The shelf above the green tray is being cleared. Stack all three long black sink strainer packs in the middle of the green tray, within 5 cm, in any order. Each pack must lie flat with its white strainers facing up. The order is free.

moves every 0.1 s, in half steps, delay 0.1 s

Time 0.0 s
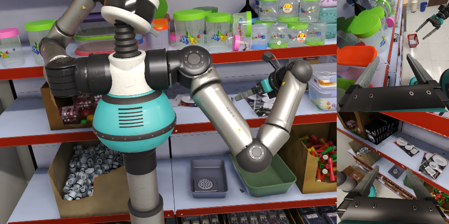C526 R559615508456555571584497554080e547623427 L486562540574562525522513403080e393571536

hold
L491496489499496497500
L478488472497492495500
L466480457495488490500
L459478446494486487500
L452476442494486487500
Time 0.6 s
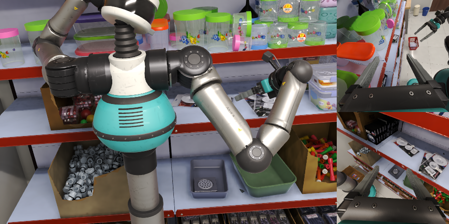C526 R559615508456555571584497554080e547623427 L480559533576559528529509405080e389570534

L447472438492486487500
L439468436489486488500
L435468436489488488500
L429468447490494492500
L421468464488502498500
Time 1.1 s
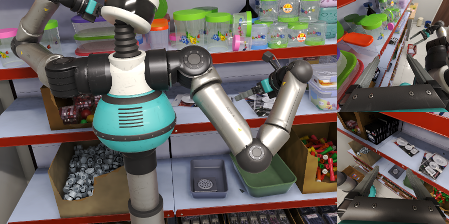C526 R559615508456555571584497554080e547622427 L465551516579552534541497409080e376565524

L422470483488510504500
L425474503491518510500
L435478512494518511500
L441484512497510508500
L460490508
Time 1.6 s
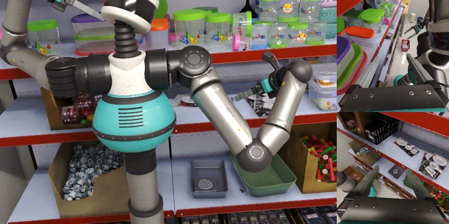C526 R559615509456555571584497554080e547623427 L445544514579558521532491406080e369568517

hold
L497498501
hold
hold
L500500500500502500500
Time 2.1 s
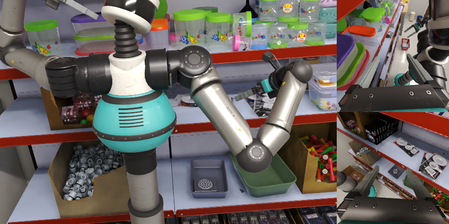C526 R559615509456555571584497554080e547623427 L441543515578559521532492406080e368568516

hold
R500504500 L500504500
R500510500e500510500 L500510500e496508494
R500516500e502518501 L500518500e496516494
R500522500e502524501 L500524500e499522497
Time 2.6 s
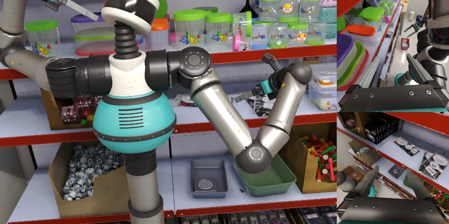C526 R559617508456555571584497554080e547625427 L441545515578559521531492405080e367571515

R500528500e502530501 L500528500e500528500
R500536500e500536500 L500534500e500534500
R500540500e500540500 L500540500e500540500
R500546500e498542499 L500546500e498546499
R500552500e494546500 L499552502e497550497
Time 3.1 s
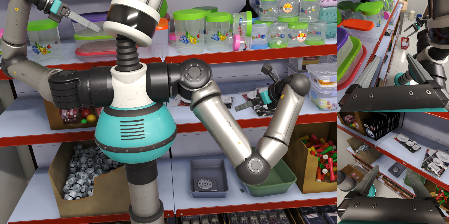C526 R559627508456555571584497554080e547635427 L441556515578559521531492405080e367581515

R500548500e496544501 L500548500e499548497
R500542500e500540500 L500542500e500540500
R500542500e500540500 L500542500e500540500
R500540500e500540500 L500542500e500540500
R500536500e502538501 L500538500e502536501
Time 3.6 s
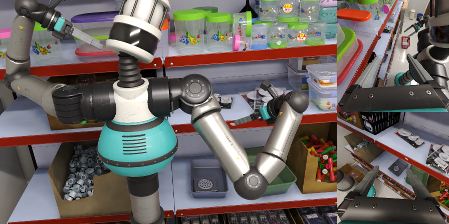C526 R559640508456555571584497554080e546646427 L441568515578559521531492405080e367593515

R500538500e502538501 L500538500e502536501
R500542500e500542500 L500542500e500540500
R500540500e500542500 L500540500e500540500
R500540500e500540500 L500540500e500540500
R500542500e500540500 L500540500e500540500
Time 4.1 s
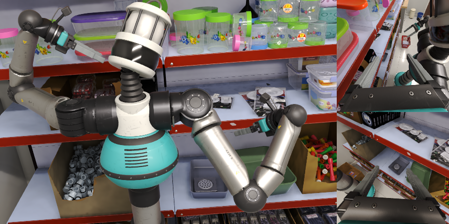C526 R559649508456555571584497554080e546655427 L441578515578559521531492405080e367602515

R500540500e500540500 L500540500e500538500
R500538500e500538500 L500538500e500538500
R500538500e500538500 L500538500e500538500
R500540500e500538500 L500540500e500538500
R500540500e500538500 L500540500e500538500
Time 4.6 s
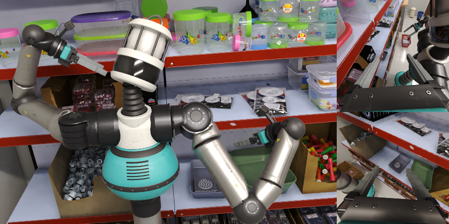C526 R559660508456555571584497554080e546666427 L441589515578559521531492405080e367613515

R500538500e500538500 L500540500e500538500
R500536500e503538499 L500536500e502536501
R500538500e502540501 L500538500e502538501
R500542500e500542500 L500540500e500540500
R500540500e500540500 L500540500e500538500
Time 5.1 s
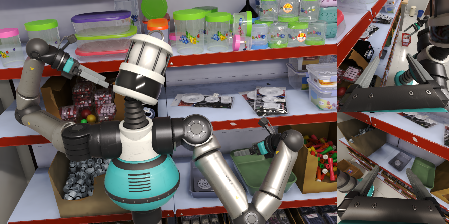C526 R559671508456555571584497554080e546677427 L441600515578559521531492405080e367623515

R500538500e500540500 L500540500e500538500
R500538500e502538501 L500538500e502538501
R500542500e500540500 L500542500e500540500
R500540500e500540500 L500540500e500540500
R500536500e500538500 L500536500e500536500
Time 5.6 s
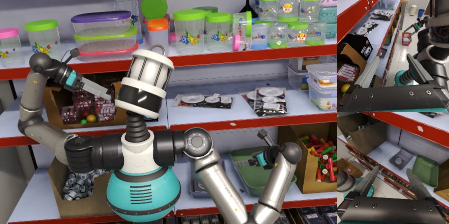C526 R559682509456555571584497554080e546688427 L441611515578559521531492405080e367634515

R500538500e500538500 L500538500e500538500
R500538500e501538498 L500538500e500538500
R500542500e500540500 L500542500e500540500
R500542500e500540500 L500542500e500540500
R500540500e500540500 L500540500e500540500
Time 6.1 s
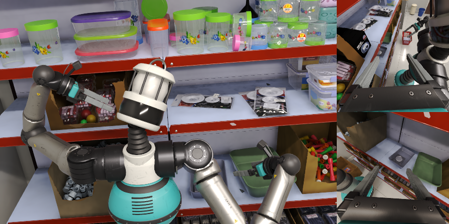C526 R559693509456555571584497554080e546698427 L441621515578559521531492405080e367645515

R500540500e500540500 L500538500e500538500
R500540500e500540500 L500540500e500538500
R500538500e502538501 L500538500e502538501
R500540500e500540500 L498540499e500540500
R500540500e500540500 L500540500e500538500
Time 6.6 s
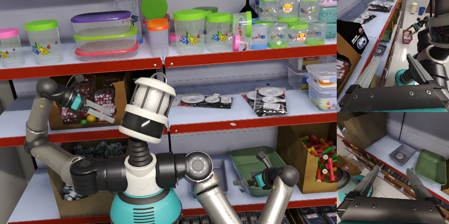C526 R559704509456555571584497554080e546709427 L441632515578559521531492405080e367656515

R500538500e500540500 L500540500e500538500
R500534500e503538499 L500536500e501534503
R500528500e506534500 L500528500e505528504
R500524500e506528500 L500522500e503522503
R500516500e503518499 L500516500e502514501
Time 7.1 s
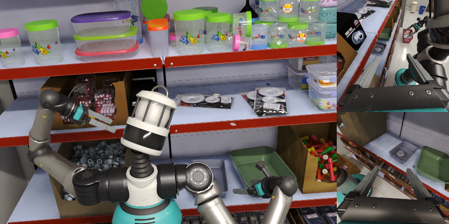C526 R559713509456555571584498554080e547721427 L441642515578559521531492405080e367667515

R500510500e500510500 L500510500
R500504500
hold
hold
R499484515509502503500
R499466529517504506500
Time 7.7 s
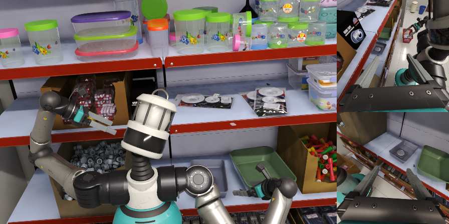C526 R559714509456555571584497554080e547722427 L441643515578559521531492405080e367668516

R499452542523506508500
R499442548527506509500
R499434554531506508500
R498430558535508507500
R498428558535510507500
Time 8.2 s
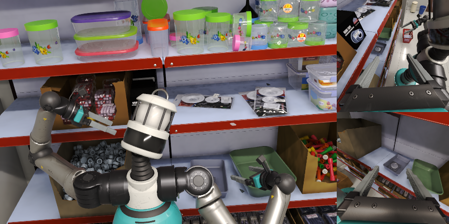C526 R559701520457535583587492549080e550726434 L441643515578559521531492405080e367668515

R497424560535510507500
R497424560535508507500
R497422560536510506500
R497420560535510503500
R495418561535510503500
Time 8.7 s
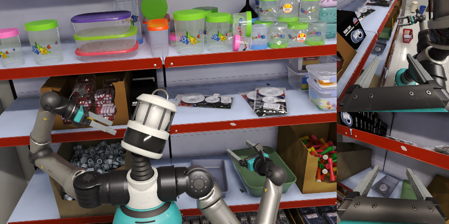C526 R558680536463503593592484537080e553731447 L441643515578559521531492405080e367668515

R492418563535510503500
R491416565535512503500e527494553
R489414566533510502500e537482552
R483414566527508501500e544472559
R478416566521506499500e551458563
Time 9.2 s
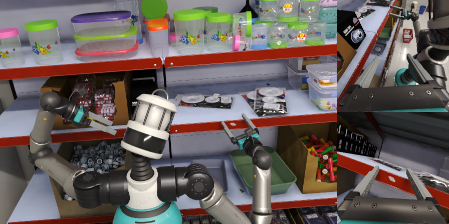C526 R555657553472472592595477522080e561730462 L441643515578559521531492405080e367668515

R474422565515504499500
R477430570506506500500
R484440581498510499500
R503460587488516504500
R522480585480524508500
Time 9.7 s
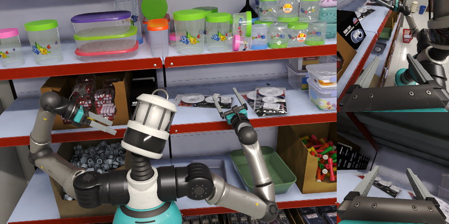C526 R549637573476463590595474515080e575714481 L441643515578559521531492405080e367668515

R538500576479528512500
R547514562479528514500
R551522550478528516500
R550524540478528516500e503466528
R551524530479528514500e506462521
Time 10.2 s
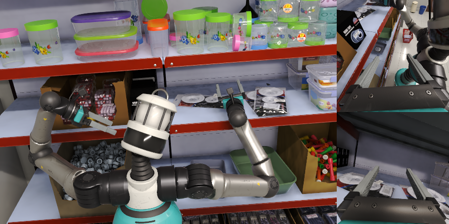C526 R558637591501479598599485496080e578701495 L441643515578559521531492405080e367668515

R553522519477526513500e504466520
R553520511477524513500e502468520
R553518505477524513500
R556518497474524515500
R554518490474522515500
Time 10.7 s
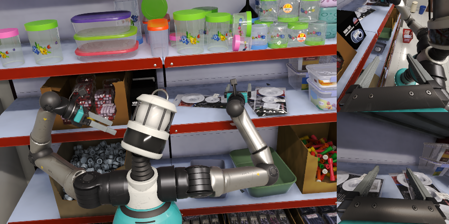C526 R574643597529504596596495472080e579690502 L441643515578559521531492405080e367668515

R556516485474522515500
R555514480476522515500
R554514478475522517500
R555514474473520517500
R551512473476518515500
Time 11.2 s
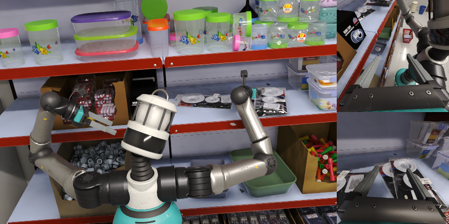C526 R587646592544529585589499455080e578684506 L441643515578559521531492405080e367668515

R547512473479516514500e501468504
R540510475481514513500e503470499
R535506478484512510500e503472497
R519504487492506506500
hold
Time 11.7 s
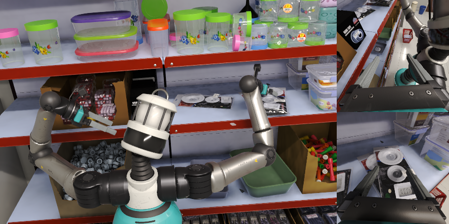C526 R600649585550551570582500442080e577675508 L441643515578559521531492405080e367668515

hold
hold
R511504518497498501500e496490505 Le500502500
R522512537495496503500e495482509
R525522540494496504500e492494512
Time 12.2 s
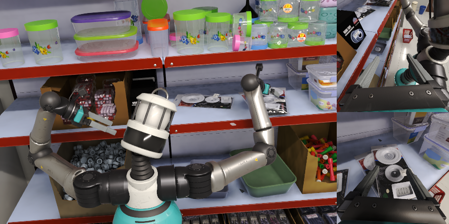C526 R602651588549553570582500443080e577674508 L441643515578559521531492405080e367668515

R521532532495496503500e495506509
R512538521497498501500e502514501
R507534511e508514488 L500500500
R503522503500500500500
hold
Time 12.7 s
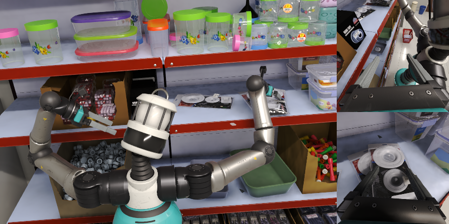C526 R606658594546555569583500444080e577676508 L441643515578559521531492405080e367668515

hold
hold
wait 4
R499512502
R499518502497500501492
R500516500
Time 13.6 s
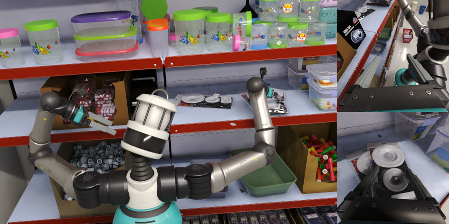C526 R606659594546555569583500445080e577676508 L441643515578559521531492405080e367668515

R499512502497500501492
R501512503497500501492
R501512503497500501492
R500510500497500501492
R500510500497500501492
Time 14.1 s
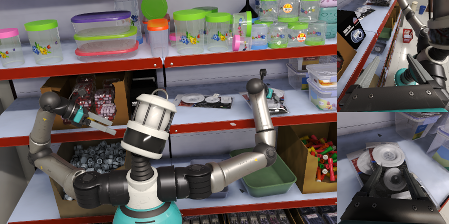C526 R606660594546555570583500445062e578677507 L441643515578559521531492405080e367668515

hold
R502508501497500501492
hold
R499508502497500501492
hold
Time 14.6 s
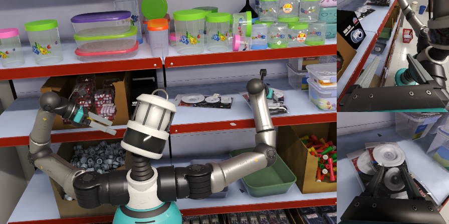C526 R606660594546555570583500445051e578677507 L441643515578559521531492405080e367668515

R499508502497500501492
hold
R497508501497500501492
hold
R497508503497500501492
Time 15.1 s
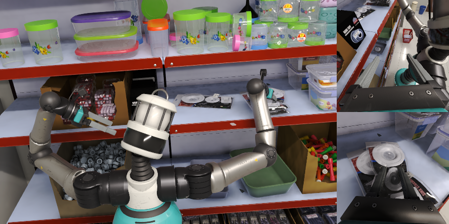C526 R606660594546555569583500445036e578677507 L441643515578559521531492405080e367668515

hold
R497510503499500502492
hold
R497508501497500501492
hold
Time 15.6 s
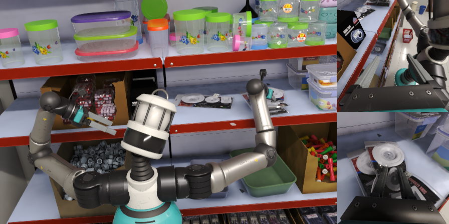C526 R606660594547554570583500444029e578677507 L441643515578559521531492405080e367668515

R499506502497498503492
R497494501
R497480501499500502492
R496466501
R497456497500500500492
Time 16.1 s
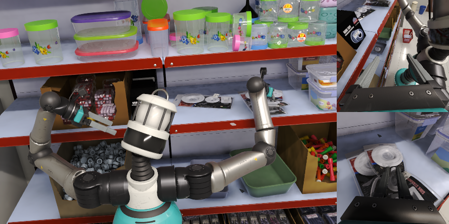C526 R606658594546556569583500445019e577676508 L441643515578559521531492405080e367668515

R496454492503500497500
R494458492506500496493
R496474494
hold
R500498500
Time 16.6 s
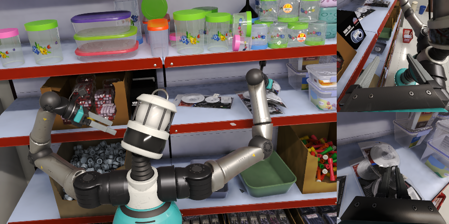C526 R605648592547553571583500445013e575671512 L441643515578559521531492405080e367668515

R500500500500500500495
hold
hold
R500500500500500500496
hold
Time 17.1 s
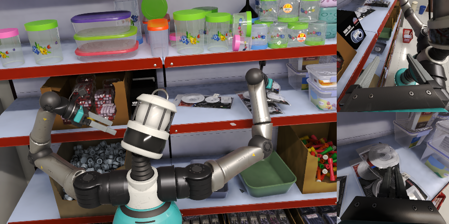C526 R605648592547553571583500445009e575671512 L441643515578559521531492405080e367668515

hold
hold
R500500500500500500497
hold
hold
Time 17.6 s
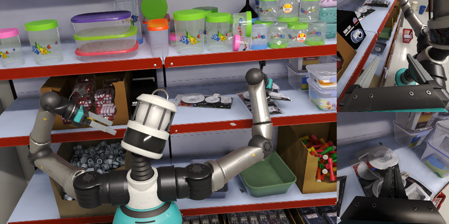C526 R605648592547553570583500445006e575671512 L441643515578559521531492405080e367668515

hold
R500500500502500501497
hold
R501498498500500500500
hold
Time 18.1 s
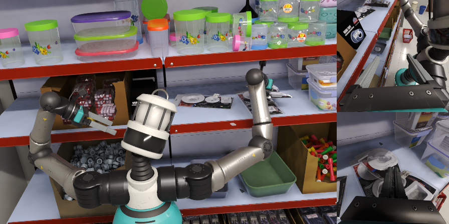C526 R605648592547553571583500445005e575671511 L441643515578559521531492405080e367668515

hold
hold
hold
hold
hold
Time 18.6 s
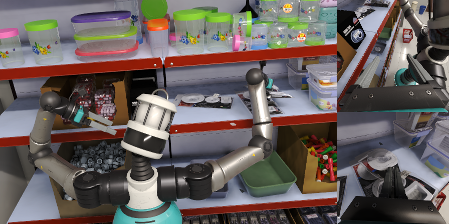C526 R605647592547553571583500445005e575671512 L441643515578559521531492405080e367668515

hold
hold
hold
hold
hold
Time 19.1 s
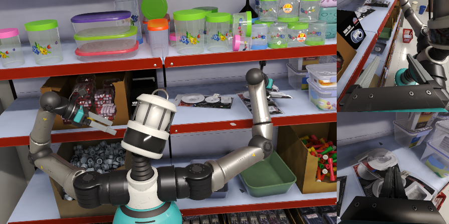C526 R605647592547553571583500445005e575671512 L441643515578559521531492405080e367668515

hold
hold
hold
hold
hold
hold
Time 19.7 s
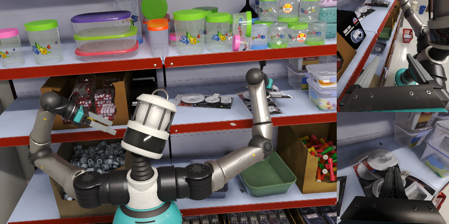C526 R605647592547553571583500445005e575671512 L441643515578559521531492405080e367668515

hold
hold
hold
hold
hold
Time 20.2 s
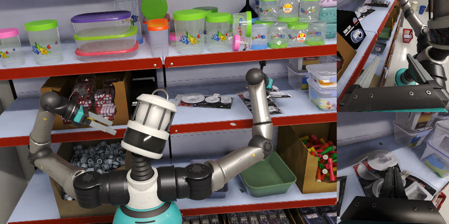C526 R605647592547553571583500445005e575671512 L441643515578559521531492405080e367668515

hold
hold
hold
hold
hold
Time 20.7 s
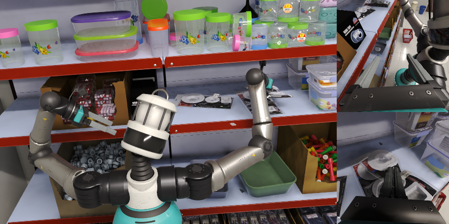C526 R605647592547553571583500445005e575671512 L441643515578559521531492405080e367668515

hold
hold
hold
hold
hold
